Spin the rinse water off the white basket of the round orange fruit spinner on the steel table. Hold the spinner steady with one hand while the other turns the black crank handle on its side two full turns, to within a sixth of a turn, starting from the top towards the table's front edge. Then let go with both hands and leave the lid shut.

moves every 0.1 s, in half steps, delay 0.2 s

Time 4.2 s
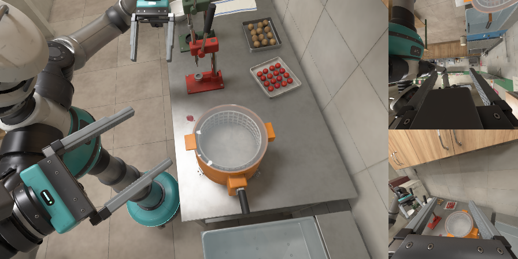C563 R476570284571525565557533425080e412599198 L460602352490537408599506492080e418625424

hold
R503508499498498499500 L500506500501500498500
R507520495492496498500 L502514501505500496500
R514544489484490496500 L505532503513502489500
R523568482477484493500 L507552504521504481500
R531592475467478490500 L511568506525504477500
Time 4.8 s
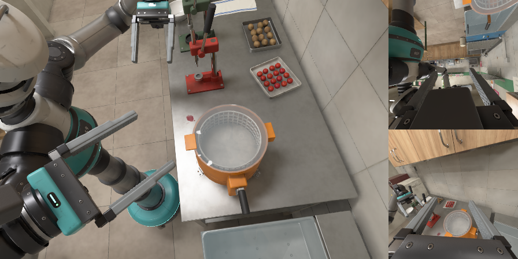C563 R477573283570527566559529425080e413602198 L460605352491540409600503492080e418625424

R537610472461474489500 L513578505528502472500
R539616473459472488500 L512584506530504468500
R537616472457472487500 L514584507532504469500
R540618471456474489500 L518582505532504469500
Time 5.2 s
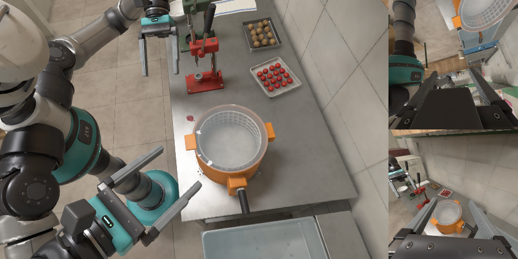C563 R484594278561539569573506432080e424623203 L463620353498558419598487489080e416626424

R542620472456474489500 L521582504532504469500
R540618475457472487500 L521580504532504469500
R541618476457472487500 L521580502532504469500
R542618479457472487500 L525580499532502469500
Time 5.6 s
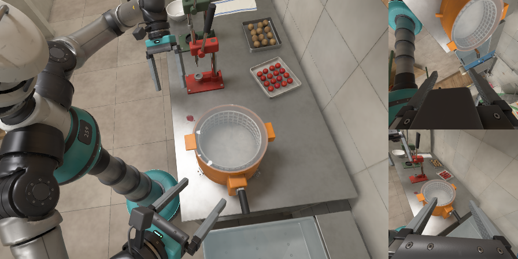C563 R493620272551556566585481451080e424635207 L467638354511575434593468480080e412629425

R543618482457472487500 L526578498532502469500
R545618487457472487500 L529576497532504469500
R545612492459474488500 L530570495531504471500
R541600499463476490500 L530562495527504474500
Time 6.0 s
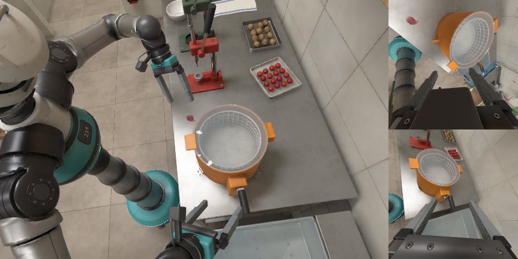C563 R502646268543571556590461480080e424638209 L472655354528584453583454468080e410632425

R535582507469480491500 L526548493523502478500
R525558508477486493500 L519534494515500483500
R516534508487492495500 L513520496510500489500
R508516506493496496500 L508510497505500494500
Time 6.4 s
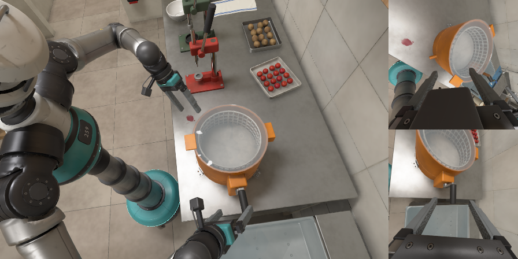C563 R510665268540580545588453504080e429641213 L477667353541585467574448458080e412638421

R503506504 L503504499
hold
hold
R502502501 L502502501
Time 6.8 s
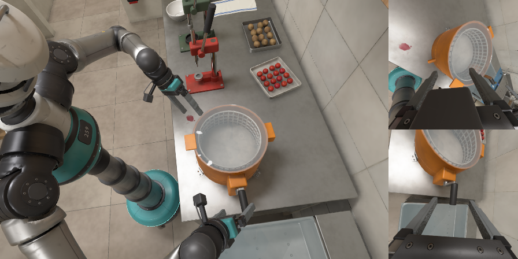C563 R512670269541582541587451511080e431643215 L479670352546584471571446455080e412641420

R511518506 L508516497
R520534510 L515532492
R527544514 L522542489
R528550519500502500489 L524544488
